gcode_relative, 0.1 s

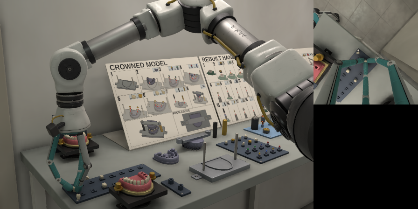R 538 -384 20, 0 0 -100, 68 -73 0, 4, tips 0 -11 199, 8 6 199, -4 3 199. Base. Camera 390 366 417, -6 -97 -25, -100 6 1

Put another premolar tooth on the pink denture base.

G91 G1 X0.0 Y0.0 Z0.0 A0.0 B0.0 C0.0 S0.0
